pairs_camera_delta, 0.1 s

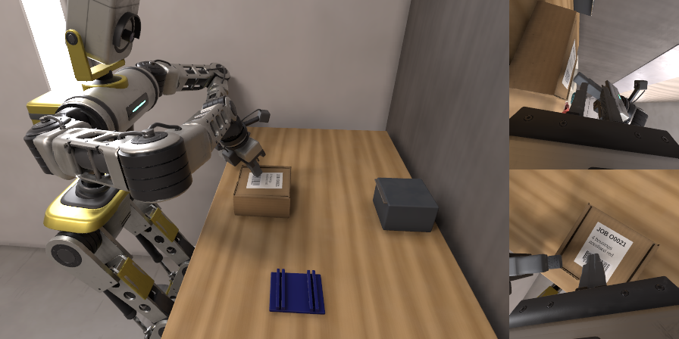R 5 4 869, 38 60 70, 62 39 -68, 0. L -23 -48 904, 55 39 -74, -3 -87 -48, 24. Base. Camera 533, -2 -86 -51

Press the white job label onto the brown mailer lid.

R: position x=-9 y=+7 z=+5 | L: position x=+0 y=+0 z=+0
